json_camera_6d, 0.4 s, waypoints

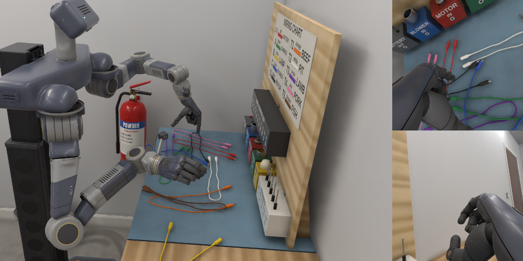R 29 133 1076, 91 42 3, 18 -32 -93, 11, tips 17 29 106, 18 66 108, 6 43 74, -10 40 66, -21 39 60. L -42 -11 1545, -37 87 32, -90 -24 -36, 71, tips 16 12 123, 15 -105 124, 6 -44 74, -10 -40 66, -21 -39 60. Base. Camera 786, 7 -91 -41
{"right": {"position": [0.029, 0.133, 1.076], "rotation": [0.379, -0.849, 0.369, 0.184, -0.322, -0.929], "gripper": 0.011, "thumb": [0.017, 0.029, 0.106], "index": [0.018, 0.066, 0.108], "middle": [0.006, 0.043, 0.074], "ring": [-0.010, 0.040, 0.066], "little": [-0.021, 0.039, 0.060]}, "left": {"position": [-0.042, -0.011, 1.545], "rotation": [0.242, 0.419, -0.875, -0.899, -0.242, -0.364], "gripper": 0.071, "thumb": [0.016, 0.012, 0.123], "index": [0.015, -0.105, 0.124], "middle": [0.006, -0.044, 0.074], "ring": [-0.010, -0.040, 0.066], "little": [-0.021, -0.039, 0.060]}, "base": [0.000, 0.000, 0.000]}

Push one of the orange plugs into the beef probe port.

{"right": {"position": [0.028, 0.117, 1.134], "rotation": [0.347, -0.854, 0.389, 0.235, -0.322, -0.917], "gripper": 0.011, "thumb": [0.018, 0.028, 0.106], "index": [0.017, 0.065, 0.108], "middle": [0.007, 0.044, 0.074], "ring": [-0.010, 0.040, 0.067], "little": [-0.021, 0.039, 0.060]}, "left": {"position": [-0.013, 0.033, 1.477], "rotation": [-0.076, 0.411, -0.908, -0.934, -0.349, -0.079], "gripper": 0.042, "thumb": [0.015, -0.006, 0.121], "index": [0.016, -0.079, 0.111], "middle": [0.006, -0.044, 0.074], "ring": [-0.010, -0.041, 0.066], "little": [-0.021, -0.039, 0.060]}, "base": [0.000, 0.000, 0.000]}
